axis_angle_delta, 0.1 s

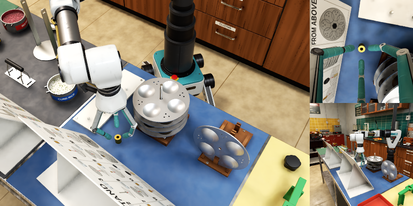R 678 -449 54, 0 0 -100, -33 94 0, 38, tips 0 -25 199, 22 13 199, -22 13 199. Base. Camera 1222 -485 879, -59 17 -79, 28 96 0

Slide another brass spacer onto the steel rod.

position: -0.1 0.0 -1.6; rotation: -0.06 0.02 1.00 7.4; gripper: 2.8; thumb: 0.0 0.5 -0.1; index: -0.6 -0.4 -0.2; middle: 0.6 -0.4 -0.2
base: 0.0 0.0 0.0
